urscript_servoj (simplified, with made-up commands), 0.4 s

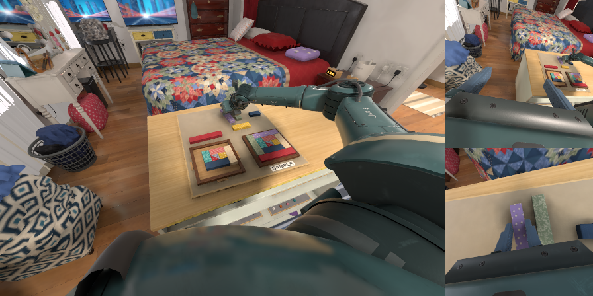R joints 82 56 -96 79 -122 43 46, 652 -387 848, 66 -7 -75, -10 -99 0, 27. L joints 32 76 63 143 -59 105 42, 223 295 1209, 85 -29 -45, -33 -94 -1, 110. Torso joints 330. Base. Head -30 46. Camera 100 -40 1259, 60 -35 -72, -50 -87 0
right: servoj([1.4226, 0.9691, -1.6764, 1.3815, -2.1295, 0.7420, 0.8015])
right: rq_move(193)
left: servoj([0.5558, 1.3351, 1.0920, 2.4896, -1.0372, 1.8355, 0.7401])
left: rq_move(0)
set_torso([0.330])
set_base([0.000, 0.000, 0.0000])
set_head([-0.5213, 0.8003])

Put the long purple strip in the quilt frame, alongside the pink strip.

right: servoj([1.4625, 1.0675, -1.6587, 1.5138, -1.9438, 0.7107, 0.4943])
right: rq_move(255)
set_head([-0.5198, 0.7996])
